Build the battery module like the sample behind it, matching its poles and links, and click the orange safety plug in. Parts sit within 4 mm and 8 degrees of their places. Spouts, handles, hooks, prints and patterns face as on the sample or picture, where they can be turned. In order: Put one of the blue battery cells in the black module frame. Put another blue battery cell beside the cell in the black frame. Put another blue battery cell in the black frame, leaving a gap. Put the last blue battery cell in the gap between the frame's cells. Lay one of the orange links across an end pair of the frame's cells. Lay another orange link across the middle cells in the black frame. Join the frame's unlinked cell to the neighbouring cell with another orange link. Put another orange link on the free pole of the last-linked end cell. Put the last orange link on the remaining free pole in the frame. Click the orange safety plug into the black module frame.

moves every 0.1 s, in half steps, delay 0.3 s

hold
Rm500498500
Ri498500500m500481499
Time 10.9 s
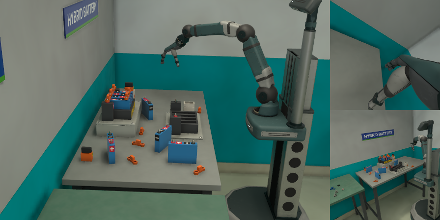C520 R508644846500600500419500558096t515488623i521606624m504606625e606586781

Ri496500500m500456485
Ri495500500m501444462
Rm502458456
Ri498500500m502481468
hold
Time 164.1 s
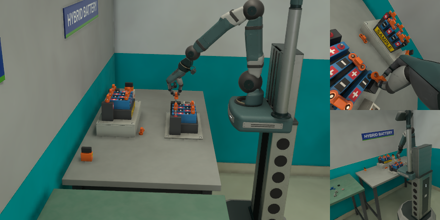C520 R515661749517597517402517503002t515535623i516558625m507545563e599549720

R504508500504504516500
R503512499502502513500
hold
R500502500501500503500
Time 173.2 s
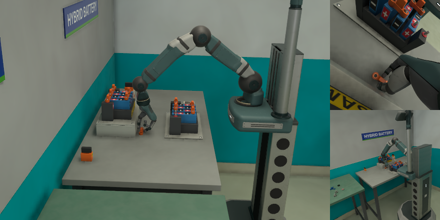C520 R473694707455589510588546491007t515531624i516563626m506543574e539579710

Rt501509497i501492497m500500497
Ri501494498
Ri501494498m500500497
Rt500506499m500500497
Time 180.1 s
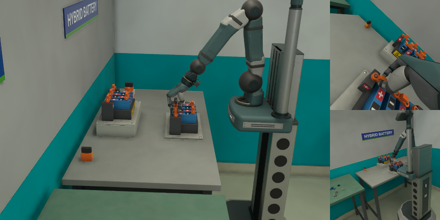C520 R514669707507600494400507501000t516536623i517555623m507545563e597549718

Rt500497500
hold
hold
hold
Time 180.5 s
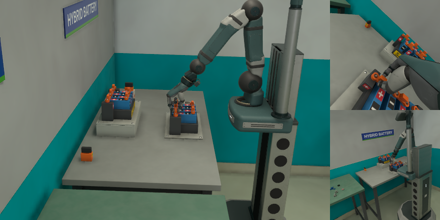C520 R514669707508600494400508501002t516534623i517556623m507545563e597549718

R502500501
R502492501
R500482500t500493501i499508501m500500502
R497462498t499480501i498524501m500499505
R487450494i498523501m500500506
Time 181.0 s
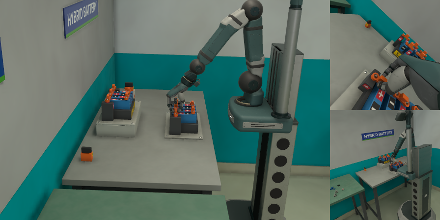C520 R514669707508600494400508501005t516532623i517559624m507545563e597549718

R459454482496500502500i499515500m500500506
R431470468495500504500t500494500i500504500m499500506
R413492459493500503500m499499505
R407506453493502503500
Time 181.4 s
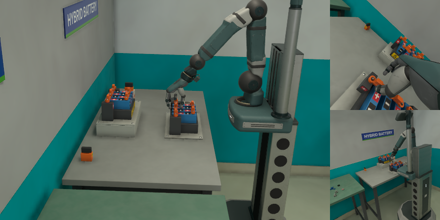C520 R513663706508600494400508500023t516521624i515573625m507544566e603548719

R409514450493502503500
R410518448492502505500
R410518444492502505500
R414518441491502504500
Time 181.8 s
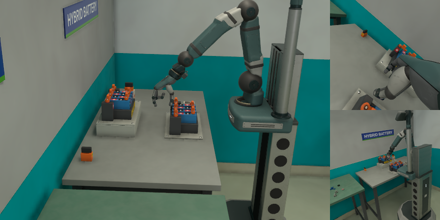C520 R496658698506599490400506501036t515512624i515582625m506543573e590550717

R415518440491502504500
R416518438492502505500
R417518436492502505500
R419518433491502504500
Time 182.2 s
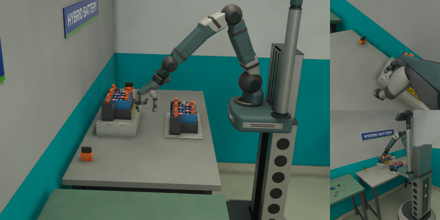C520 R476662687504599484400504502036t515511624i515582625m506543574e571555712

R422516432491502504500
R424516429491502504500
R425518427491500504500
R426518425491500504500
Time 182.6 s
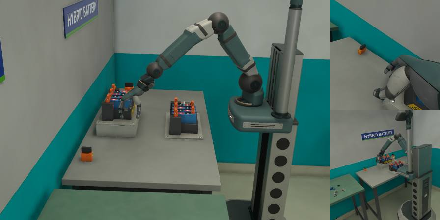C520 R458666673502598479400503503036t515511624i515582625m506543574e556564706

R429516424491502504500
R430516423491502504500
R431516421492502502500
R437516422492500502500
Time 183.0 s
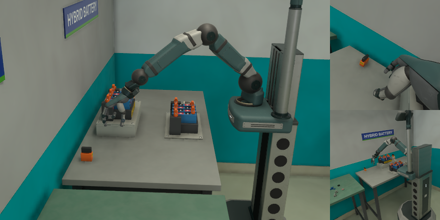C520 R442669658501596473400501503036t515511624i515582625m506543574e544576699

R449514437493500503500
R467510454493500503500
R484510476
R494510494
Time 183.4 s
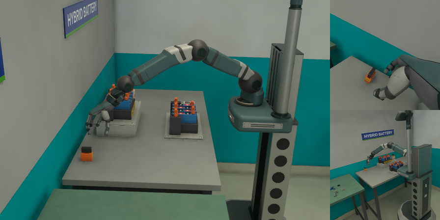C520 R427673641500595468400501504036t515511624i515582625m506543574e534594691

R498506499
R500504500
hold
hold
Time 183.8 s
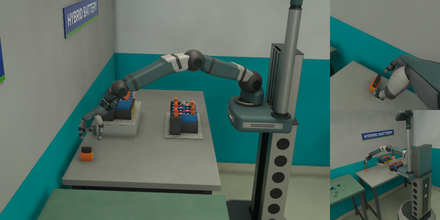C520 R423675635499594465400500504036t515511624i515582625m506543574e531602688

hold
hold
R490514494
R481528489
R480538486
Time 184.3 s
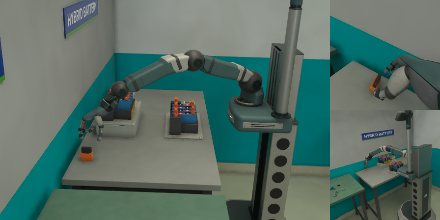C520 R423675635498594465400500504036t515511624i515582625m506543574e531602688

R484538488
R490534494
R497528498t500506500i500495500
R500520500
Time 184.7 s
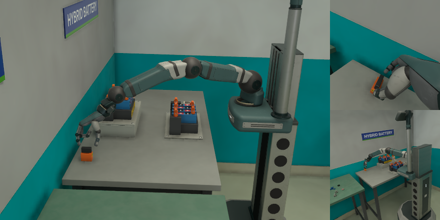C520 R419681633499594465400500504036t515511624i515582625m506543574e528610687

R500512500i500495500
Rt500504500i500495500
Rt500503500i500495500
Rt500503500i500495500
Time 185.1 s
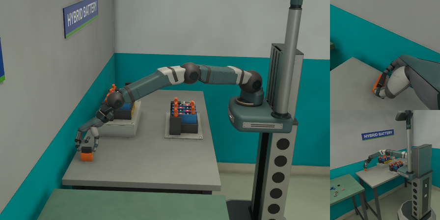C520 R419687632499594465400500504030t515516624i515578625m506543574e527616686

Rt500504500i500495500
Rt500503500i500497500
Rt500510498i501490498m500500498
Rt501517497i502484496m501500497
R500494500t501518496i502482496
R501484503t501519496i502481496m500500497
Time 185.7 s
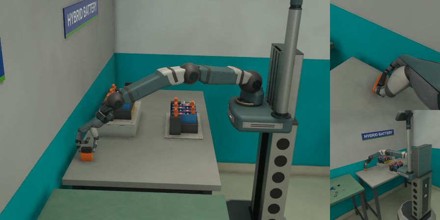C520 R418687632499594465400500504025t515519624i515574626m506543574e527617686

R497474512500502500500m500500497
R496468526500504500500m500500497
R494462548500506500500t502519496m500500497
R494454569500508500500
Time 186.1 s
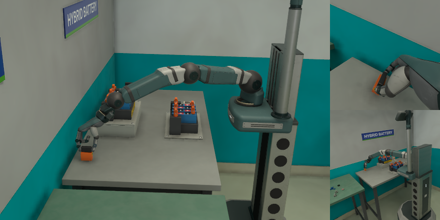C520 R418686632499594465400500504023t515520624i515572625m507543570e527616687

R496450584501512498500m500500497
R501448596501514498500
R503446600500514500500
R504444603500514500500m500501498
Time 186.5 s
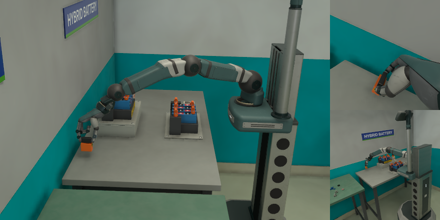C520 R417678642497594465400500508023t515520624i515572625m506543567e528607691

R503444604501514498500
R499442602501514498500
R497442601500514500500
R496442600500514500500
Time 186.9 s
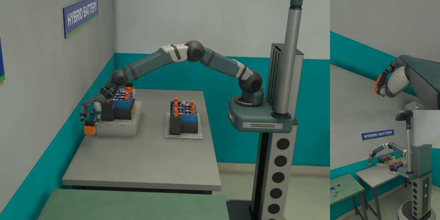C520 R418668660494593465401500517023t515520624i515572625m506543565e532592700

R497442601501514498500
R500440600501514498500
R507440600500514500500
R514444602502514501500
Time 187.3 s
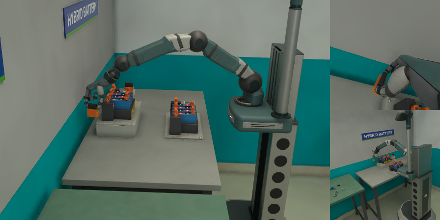C520 R418656681490594466404500528023t515520624i515572625m506544563e536583709

R521454604500514500500
R525462606500516500500
R530474609500518500500
R533486611501518498500
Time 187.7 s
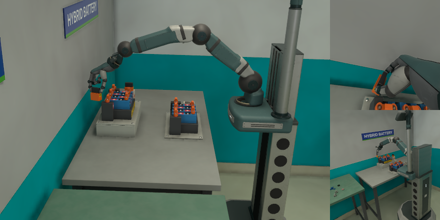C520 R419642705486594468408500539023t515520624i515572625m506544563e541576717

R539496610501518498500
R542498609500518500500
R546498607500518500500
R550500607501518498500
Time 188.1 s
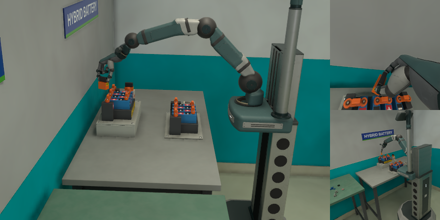C520 R425636728482594470414500550023t515520624i515572625m506544563e547570724

R554500605501518498500
R556500604500518500500
R563504601500518500500
R567506599501518498500
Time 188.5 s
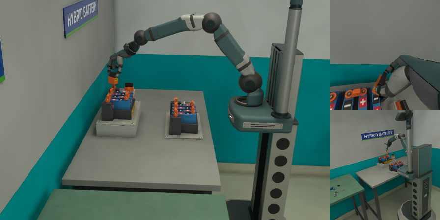C520 R435636750479594472421500562023t515520624i515572625m506544563e554565730

R569508595501518498500
R573510593500520500500
R576510590500520500500
R580512588501520498500
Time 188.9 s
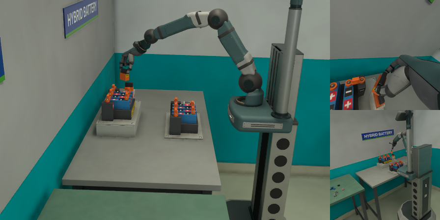C520 R448637771475594476430500572023t515520624i515572625m506544563e562561735

R583512583501520498500
R587512580500520500500
R590512575501520498500
R591512574501520498500
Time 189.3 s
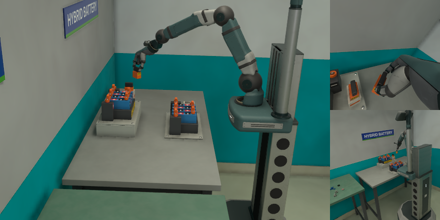C520 R464639789472594479442500581023t515520624i515572625m506544563e569558738

R596514569501520498500
R599512564500522500500
R602512559500522500500
R604514556501522498500
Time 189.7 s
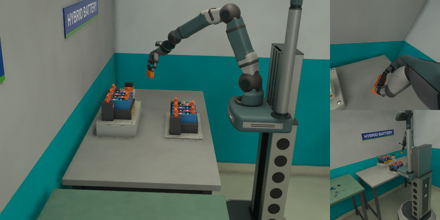C520 R482642805469594484455500589023t515520624i515572625m506544563e577556740

R606514552501522498500
R609514547501522498500
R611514541501522498500
R612514535501524498500
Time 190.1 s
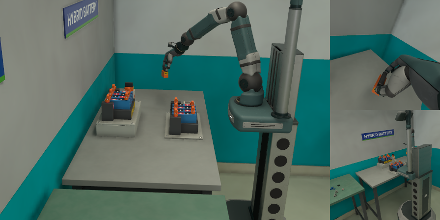C520 R500645816467594489468500595023t515520624i515572625m506544563e585553740

R615514530500524500500
R611514525499522497500
R591512520499518497500
R564508513500514500500
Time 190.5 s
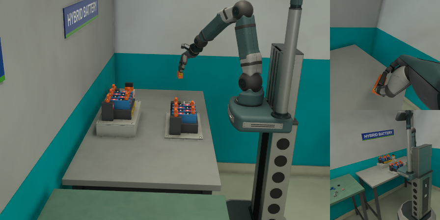C520 R526648826466594495486500599023t515520624i515572625m506544563e592552738

R536504506
hold
hold
hold
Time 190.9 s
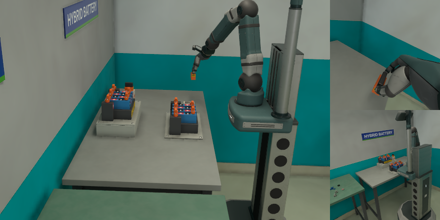C520 R544651829465594500500500600023t515520624i515572625m506544563e596550736

hold
R502500501500500500500
hold
R502500501
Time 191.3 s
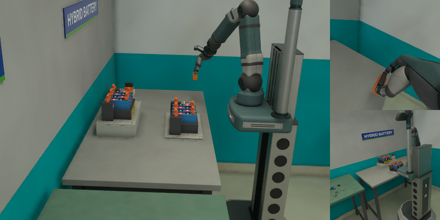C520 R546651830466594500501500600023t515520624i515572625m506544563e597550736

R502498501
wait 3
B496500500
R500500500 B483500500
B467500500
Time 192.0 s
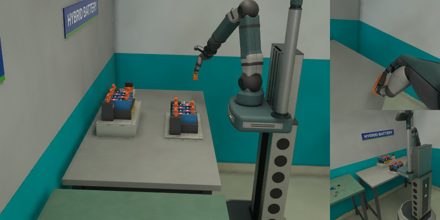C520 R547651830466594500501500600023t515520624i515572625m506544563e597550736

B456500500
B456500500
B464500500
B480500500
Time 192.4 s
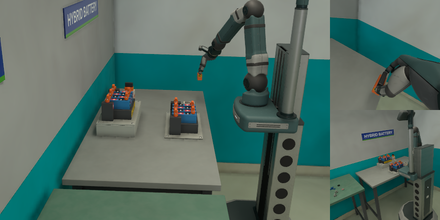C520 R556651830466594500501500600023t515520624i515572625m506544563e603550735

B494500502
B501500507
B501500514
B500500522
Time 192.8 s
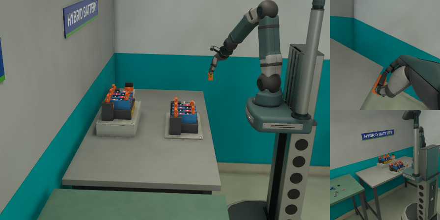C520 R569650829466594500501500600023t515520624i515572625m506544563e619550735

B500500529
R498500499 B500500535
R498500499 B500500541
B500500547
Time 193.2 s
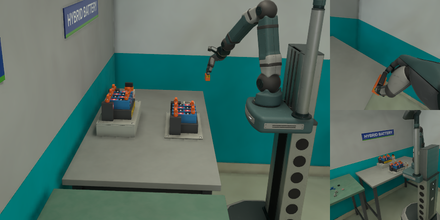C520 R563651826466594499496500600023t515520624i515572625m506544563e618550734

B500500553
B500500558
B500500562
R498498499 B500500568
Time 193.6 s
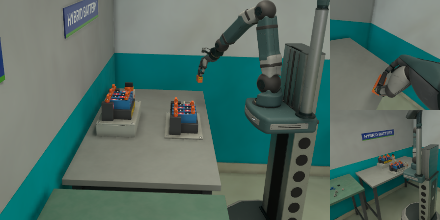C520 R552651816466594495485500599023t515520624i515572625m506544563e616550731

B500500572
B500500575
B500500579
R501500498 B500500581
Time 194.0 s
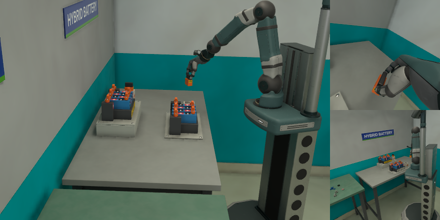C520 R532651795468594488464500593023t515520624i515572625m506544563e614550726

B500500583
B500500584
B500500585
B500500586
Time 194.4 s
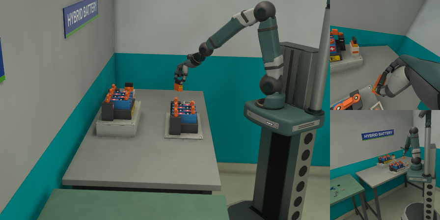C520 R517651767472594481443500582023t515520624i515572625m506544563e612550720

B500500586
B500500584
B500500582
B500500581
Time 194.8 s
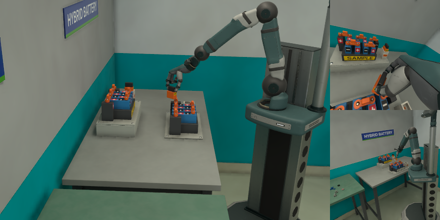C520 R509651739477594475426500568023t515520624i515572625m506544563e613550713

B500500578
B500500575
B500500572
B500500568
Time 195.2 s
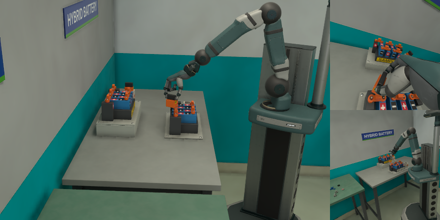C520 R509651702485594469411500545023t515520624i515572625m506544563e615550706

B500500562
B500500558
B500500552
R499500502 B500500547
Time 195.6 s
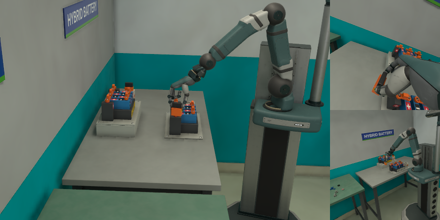C520 R515651674491594467403500525023t515520624i515572625m506544563e618550701

B500500540
B500500534
B500500527
B500500521
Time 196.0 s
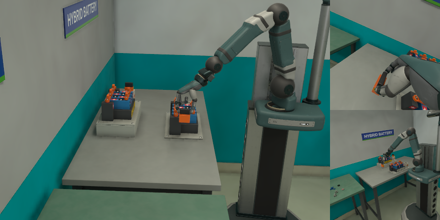C520 R522651658496594466401500512023t515520624i515572625m506544563e621550697

B500500514
R499498502
hold
hold
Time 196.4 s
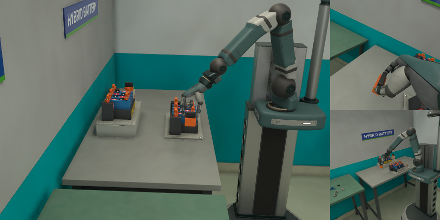C520 R528651647499594466400500503023t515520624i515572625m506544563e623550696

hold
B499500500
B494500500
B486500500
B477500500
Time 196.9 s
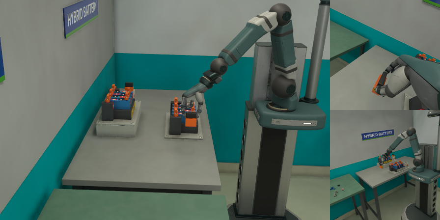C520 R528651647499594466400500502023t515520624i515572625m506544563e623550696

B469500501
B461500501
B454500500
B447500500
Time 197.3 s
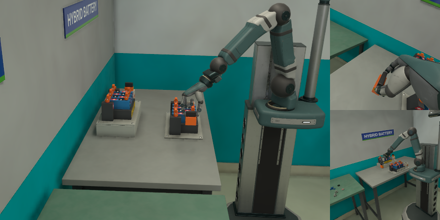C520 R528651652499594466400500502023t515520624i515572625m506544563e623550701

B441500500
B436500500
B433500500
B430500501
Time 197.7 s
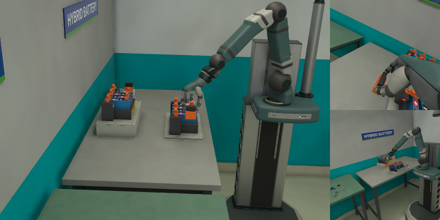C520 R529651671499594466400500502023t515520624i515572625m506544563e624550720

B430500501
B428500500
B430500500
B432500500
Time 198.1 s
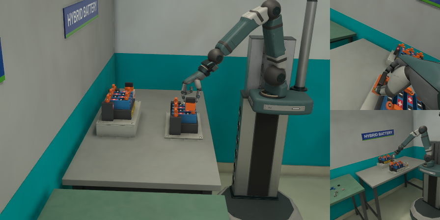C520 R531651700499594466400500502023t515520624i515572625m506544563e626550748

B435500500
B439500500
B444500501
B450500501
